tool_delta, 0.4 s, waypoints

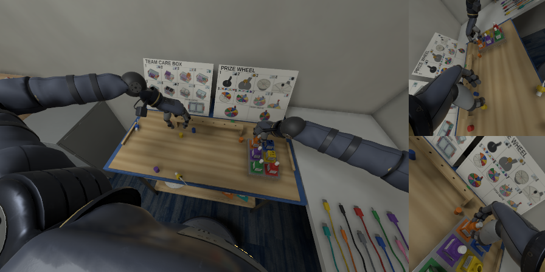R 259 527 389, -1 100 0, -9 0 100, 17, tips 15 31 123, 24 63 125, 6 64 124, -10 42 57, -22 41 52. L -110 431 386, 0 100 0, -98 0 -21, 34, tips 14 -22 125, 24 -71 125, 6 -71 126, -10 -40 66, -21 -39 59. Base. Head 23 53. Camera 624, 0 79 61, 100 0 0

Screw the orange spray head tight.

R499501500499500601485t502521492i498489497m500489495r499501499l500501499 L500500500500500500499t500499500i500500500m500500500r500500500l500500500 B500500500
